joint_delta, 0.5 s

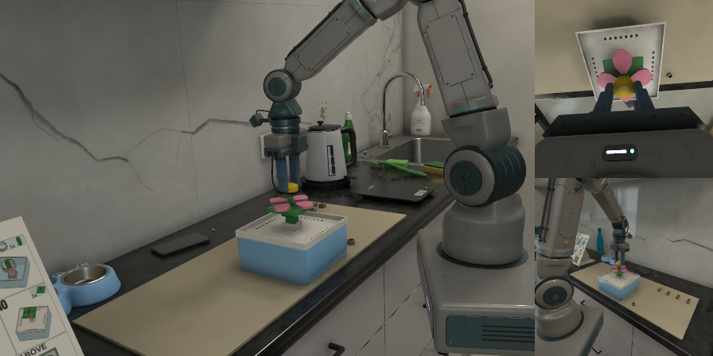R joints 43 13 30 117 -8 52 16, 452 -119 205, -1 0 -100, -43 -91 0, 36. Torso joints 554. Base. Camera 260 975 506, 21 -95 -25, -98 -20 -7

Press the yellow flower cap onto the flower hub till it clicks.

R500503498504498495500488 B500500500
